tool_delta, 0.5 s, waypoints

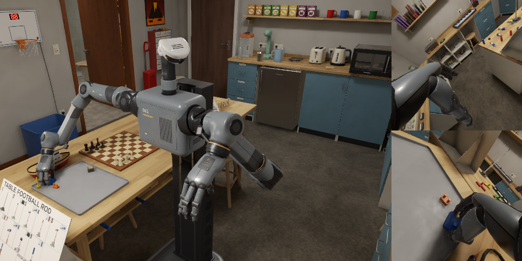R -778 894 1323, -1 100 1, -6 1 -100, 42, tips 17 17 123, 26 76 125, 6 76 125, -13 40 63. L 7 510 655, 0 100 0, 62 0 79, 96, tips 17 13 122, 29 -106 123, 6 -107 125, -18 -107 121. Base. Camera 914, 0 42 91, 100 0 0

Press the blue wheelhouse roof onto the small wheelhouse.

R500499483500500500476t502523495i499486498m500487497r500500496 L501500500 B500500500
